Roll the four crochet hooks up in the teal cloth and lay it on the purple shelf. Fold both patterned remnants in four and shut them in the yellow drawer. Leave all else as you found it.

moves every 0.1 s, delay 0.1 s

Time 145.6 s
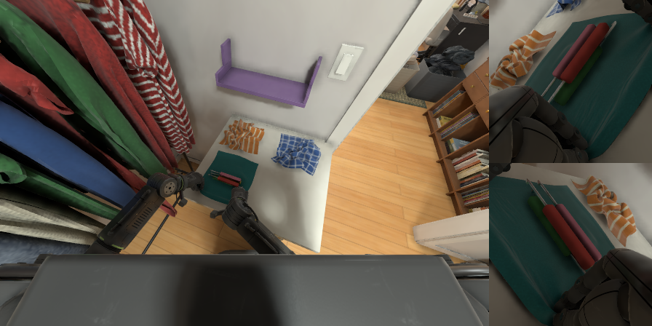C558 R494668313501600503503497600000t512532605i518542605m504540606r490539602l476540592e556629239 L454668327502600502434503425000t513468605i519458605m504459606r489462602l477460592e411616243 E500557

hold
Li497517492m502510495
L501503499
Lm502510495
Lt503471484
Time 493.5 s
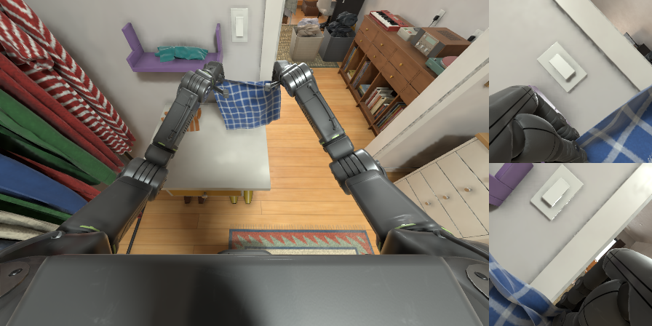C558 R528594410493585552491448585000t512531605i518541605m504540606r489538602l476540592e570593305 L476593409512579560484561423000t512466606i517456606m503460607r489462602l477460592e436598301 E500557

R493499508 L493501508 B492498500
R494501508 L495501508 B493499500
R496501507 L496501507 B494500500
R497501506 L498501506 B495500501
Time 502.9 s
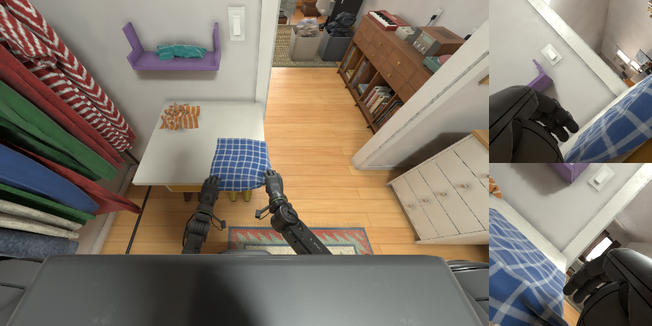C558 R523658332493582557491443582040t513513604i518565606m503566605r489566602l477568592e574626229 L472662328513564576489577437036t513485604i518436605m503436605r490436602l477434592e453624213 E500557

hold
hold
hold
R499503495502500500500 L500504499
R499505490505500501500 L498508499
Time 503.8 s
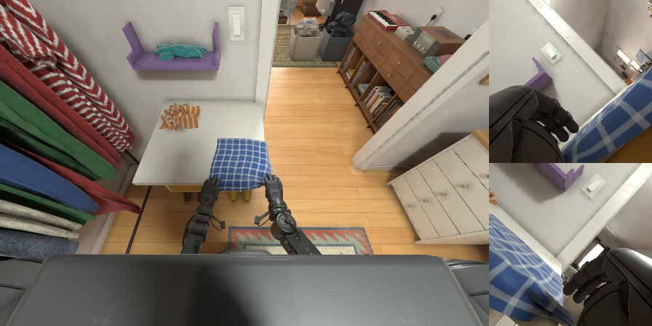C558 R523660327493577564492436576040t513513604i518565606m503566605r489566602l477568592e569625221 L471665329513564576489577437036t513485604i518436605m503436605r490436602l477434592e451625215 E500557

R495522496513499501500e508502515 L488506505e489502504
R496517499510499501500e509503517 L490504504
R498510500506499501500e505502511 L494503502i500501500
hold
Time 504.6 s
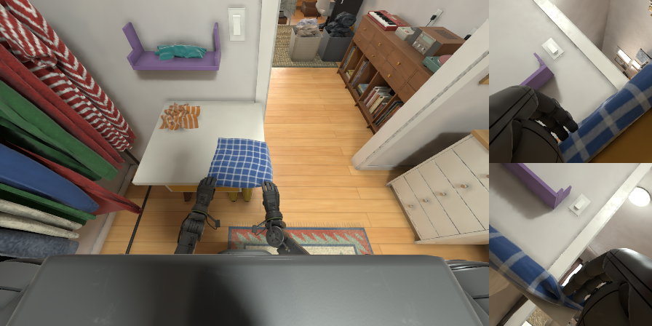C558 R521667325491564576493424564040t513513604i518565606m503566605r489566602l477568592e571626226 L466667330513564576489577437037t513485604i517435605m503435605r490436602l477434592e447626217 E500557

hold
Rt500498500i500503500m500503501r500503500l500503500 Lt500503500i500500499m501499499r500497500l500497500
R497501501t500492500i500508500m500508501r500508500l500506500 Lt500509500i500493500m501493500r500491500l500491500
R494501502 L500501501t500510500i500490500m501490500r500490500l500491500
R490501505499500500500l501502500 L501499502i500491500
R487500506t500498500l500501500 L501498503i500496500m499497500
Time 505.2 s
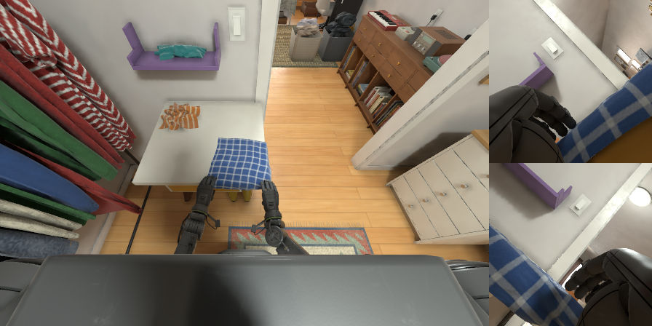C558 R520667326491565576493424564054t513506605i518573606m503573606r489573602l477574592e571626226 L466667331513564576489577437052t513493604i518428605m504428605r489427602l477425592e448626217 E500557

R485499507498500500500l500502500 L501498503l500499500
R485499507e488503505 L500498502i500501500
R487500506498500500500e492502506 L500499502
R490501504e496502507
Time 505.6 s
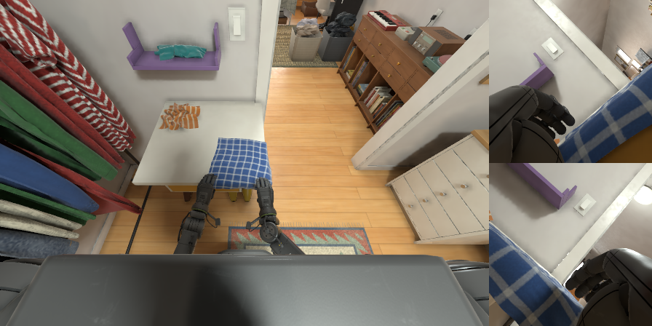C558 R515666328492566575493425566056t513505605i518573606m503574606r489574602l477574592e566627227 L466666332513564576489577437056t513495604i518426605m503426605r489426602l477425592e448626218 E500557

R494501503
hold
hold
R500501499
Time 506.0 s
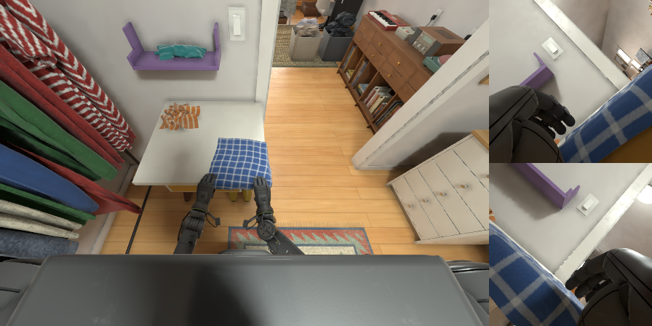C558 R512666329491567574493426566056t513505605i518573606m503574606r489574602l477574592e565628230 L466666332513564576489577437056t513495604i518426605m503426605r489426602l477425592e447626218 E500557

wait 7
R500501503 L500500502
R498501507 L500500504
R497501512 L501500506
R496500515 L501499508
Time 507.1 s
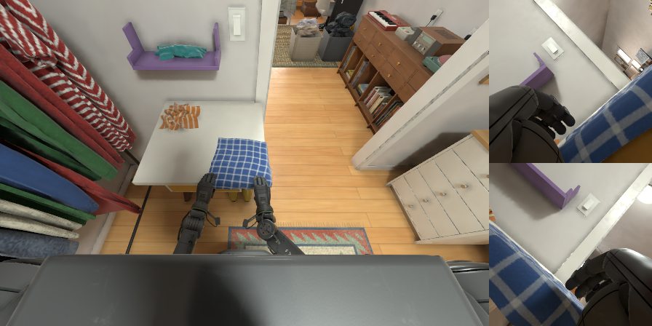C558 R512666330491567574493426566056t513505605i518573606m503574606r489574602l477574592e565628230 L466666333513564576489577437056t513495604i518426605m503426605r489426602l477425592e447626219 E500557

R497496513 L501496506
R498490509e499500504 L500492503
R499485504e505499501 L500490500
R500482500e509499500 L500489498
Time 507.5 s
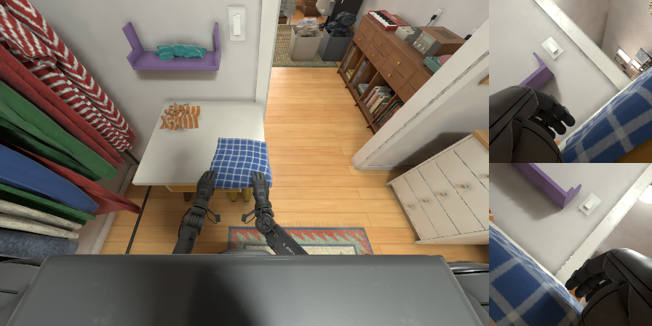C558 R511664335492567574493426567056t513505605i518573606m503574606r489574602l477574592e564629233 L466664335513564575489577437056t513495604i518426605m503426605r489426602l477425592e447627219 E500557

R501481497e508499496 L501489497
R502481496 L501489497
R503482498 L501490496
R504482500 L500490496
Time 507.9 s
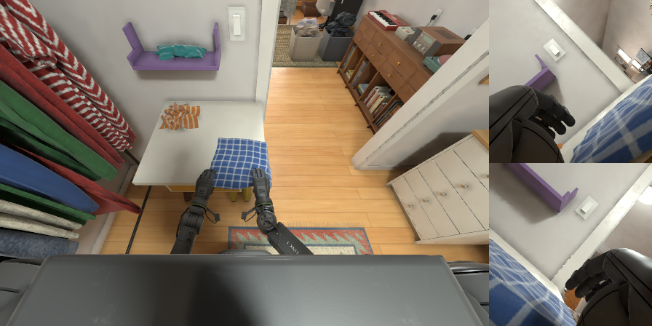C558 R511658335492567574493426567056t513505605i518573606m503574606r489574602l477574592e566628233 L466660334513564575489577437056t513495604i518426605m503426605r489426602l477425592e446626218 E500557

R504485501 L500492496
R503489501 L500494497
R502494501 L501497498
L501499499
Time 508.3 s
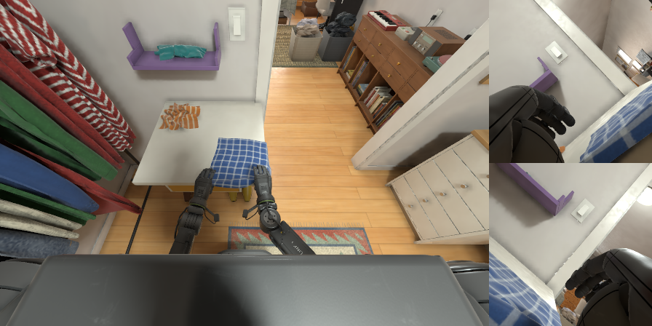C558 R512652335491567574493426567056t513505605i518573606m503574606r489574602l477574592e566628231 L466657333513564576489577437056t513495604i518426605m503426605r489426602l477425592e445626216 E500557

R501500500
hold
hold
hold
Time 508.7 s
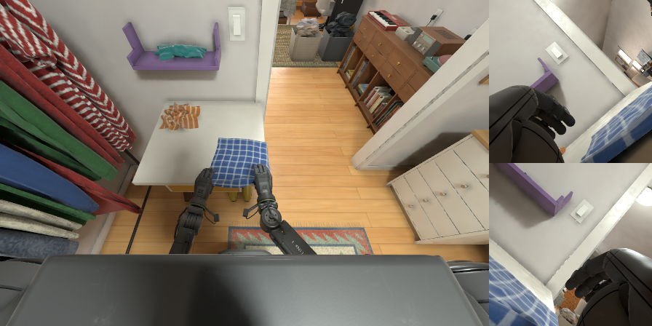C558 R512651335491567574493426566056t513505605i518573606m503574606r489574602l477574592e566628231 L466657333513564576489577437056t513495604i518426605m503426605r489426602l477425592e445626216 E500557

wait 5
R501502497 L500501499t500496500i500505500m500503500r500504500l500503500
R501502495 L500502498t500494500i500506500m500505500r500505500l500505500
R501502492499500500500 L500503498t500494500i500506500m500505500r500505500l500504500
R501502490 L500503497t500495500i500505500m500505500r500505500l500500499
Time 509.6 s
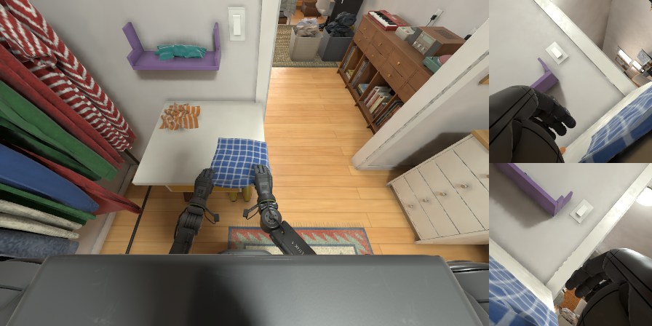C558 R513651335491567574493426566056t513505605i518573606m503574606r489574602l477574592e566628230 L466657333513564576489577437050t513492604i518430605m503429605r489429602l477429593e445625216 E500557

R502503489499500500500 L500503497t500496500i500505500m500505500r500505500l499498498
R502503489499500500500 L500503497t500496500i500505500m500505500r500505500
R502503489499500500500 L500504497t500496500i500505500m500505500r500505500l499494498
R502503489498500500500 Lt500496500i500504500m500505500r500505500l500494499
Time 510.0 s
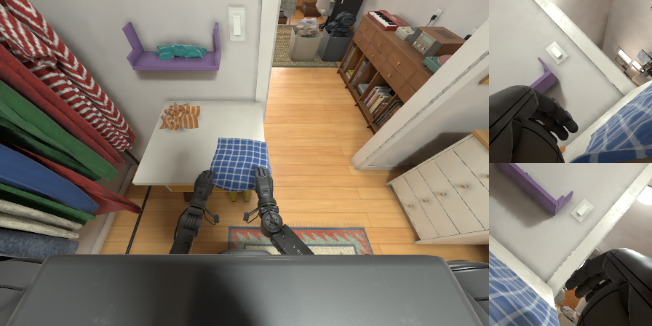C558 R513652331492568573493427567056t513505605i518573606m503574606r489574602l477574592e567627228 L466658332513564576489577437039t513487604i518436605m503435605r490435602l477431592e446625215 E500557

R502503489 L500503497t500496500i500504500m500505500r500505500
R502503490 L499503497t500496500i500504500m500505500r500505500
R503506491499500500500 L499504497t500496500i500504500m500505500r500505500
R504509493 Lt500496500i500504500m500505500r500505500
